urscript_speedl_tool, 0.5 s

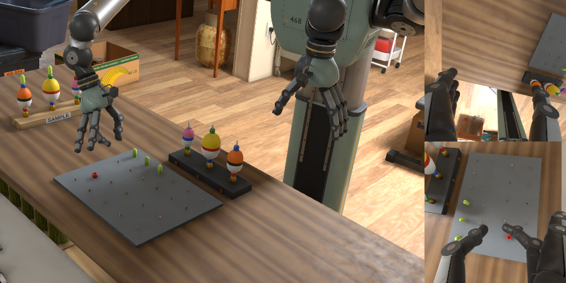R -216 713 1337, 42 87 -27, -55 1 -84, 24, tips 0 -22 145, 23 99 133, 0 20 146, -23 103 129. L 248 498 1084, 0 100 0, -82 0 57, 126, tips 0 76 145, 23 -74 147, 0 -74 147, -23 -74 147. Base. Camera 844, 4 46 88, 100 -8 0

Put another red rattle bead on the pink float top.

speedl(in_tool([-0.108, 0.066, 0.062, -0.10, 0.01, 0.18]), a=5) # right
rq_move(206) # right
set_thumb([0.000, 0.000, 0.000]) # right
set_index([0.000, -0.005, 0.004]) # right
set_middle([0.000, 0.000, 0.000]) # right
set_ring([0.000, 0.000, 0.000]) # right
speedl(in_tool([0.000, 0.000, 0.000, 0.00, 0.00, 0.00]), a=5) # left
rq_move(0) # left
set_thumb([0.000, 0.000, 0.000]) # left
set_index([0.000, 0.000, 0.000]) # left
set_middle([0.000, 0.000, 0.000]) # left
set_ring([0.000, 0.000, 0.000]) # left
set_base([0.000, 0.000, 0.000])
